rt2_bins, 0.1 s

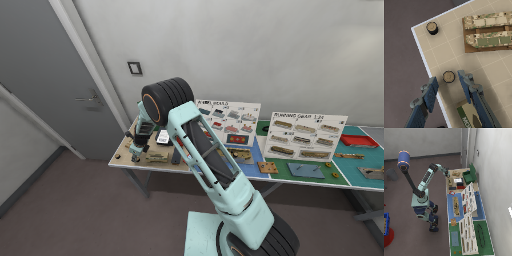R 390 524 59, 7 41 -91, 99 -16 0, 45. Base. Head 6 46. Camera 1 143 747, 69 7 -72, 10 -100 0

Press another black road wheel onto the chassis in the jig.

0 128 128 128 128 128 128 172 128 128 128 128 128
